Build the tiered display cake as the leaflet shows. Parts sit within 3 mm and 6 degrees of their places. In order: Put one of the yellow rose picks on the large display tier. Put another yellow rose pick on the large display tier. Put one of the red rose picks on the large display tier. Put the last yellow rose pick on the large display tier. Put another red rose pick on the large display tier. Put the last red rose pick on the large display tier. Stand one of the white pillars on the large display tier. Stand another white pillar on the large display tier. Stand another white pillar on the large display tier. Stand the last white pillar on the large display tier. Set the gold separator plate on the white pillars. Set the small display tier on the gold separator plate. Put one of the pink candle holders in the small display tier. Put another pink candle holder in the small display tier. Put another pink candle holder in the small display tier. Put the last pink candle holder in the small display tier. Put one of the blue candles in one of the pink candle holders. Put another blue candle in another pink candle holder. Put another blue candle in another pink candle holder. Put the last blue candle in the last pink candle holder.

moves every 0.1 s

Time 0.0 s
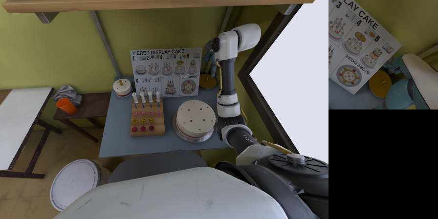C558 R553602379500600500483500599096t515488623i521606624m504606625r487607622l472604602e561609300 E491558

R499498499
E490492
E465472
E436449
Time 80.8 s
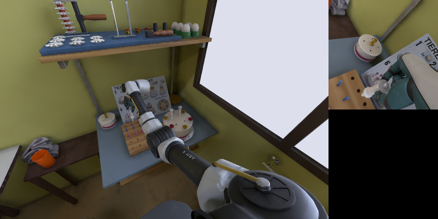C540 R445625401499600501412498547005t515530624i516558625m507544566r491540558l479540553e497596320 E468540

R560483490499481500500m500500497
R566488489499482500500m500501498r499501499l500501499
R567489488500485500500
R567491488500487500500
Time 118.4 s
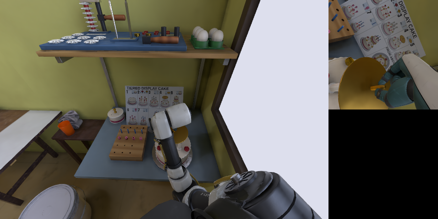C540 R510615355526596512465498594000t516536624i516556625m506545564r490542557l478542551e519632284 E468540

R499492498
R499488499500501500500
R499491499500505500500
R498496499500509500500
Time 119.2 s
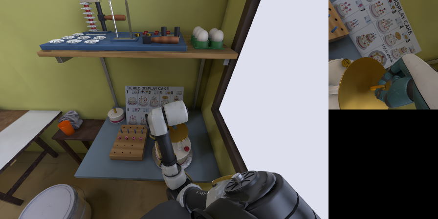C540 R510612355527596509473498596000t516536624i516556625m506545564r490542557l478542551e514630286 E468540

hold
hold
R500499499
hold
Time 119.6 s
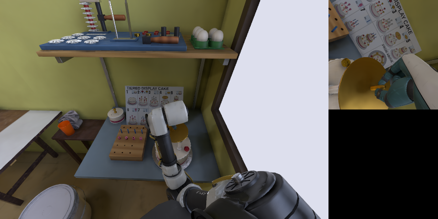C540 R510612355527596509473498596000t516536624i516556625m506545564r490542557l478542551e514630286 E468540

R500498499500501500500
hold
hold
R499499499
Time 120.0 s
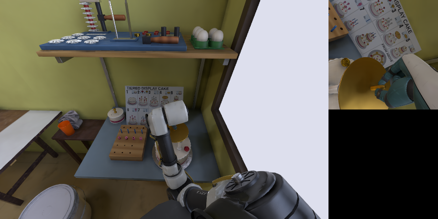C540 R510612355527596509474498596000t516536624i516556625m506545564r490542557l478542551e514630286 E468540

R499501499
R499503498501500500500
R499504498501500501500
R499504498
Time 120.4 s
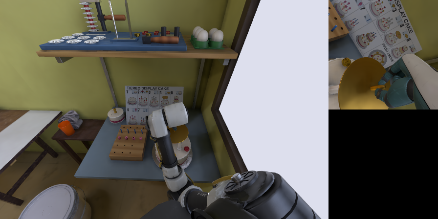C540 R510614354526596510474497596000t516536624i516556625m506545564r490542557l478542551e515631284 E468540

R500504499
R500504499
R499504499
R499503499
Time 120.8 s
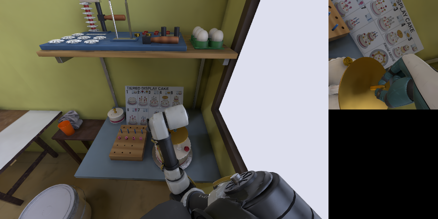C540 R510616355526596510474497596000t516536624i516556625m506545564r490542557l478542551e517632282 E468540

R499502499
hold
hold
hold
Rt500504499i500496499
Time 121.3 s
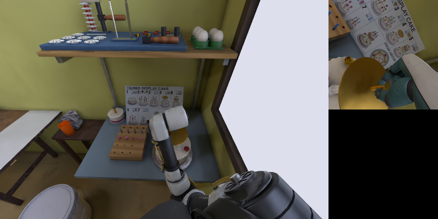C540 R510617355526596510474497596000t516536624i516556625m506545564r490542557l478542551e517632281 E468540

Rt500501500i500499500
Rt500498500i500502500
Rt500496500i500504500
Rt500492500i499508500m500500502r500499501l500499501
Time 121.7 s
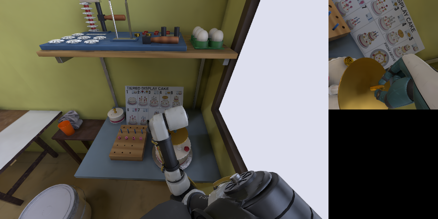C540 R510617355526596510474497596003t515533625i516558625m506545564r490542557l478542551e517632281 E468540

R499499499t500488500i499513500m500498504r500499504l500498504
Ri499511500m500499503l500499503
Rm500498505l501498503
Rm500500506r501498504l501498503
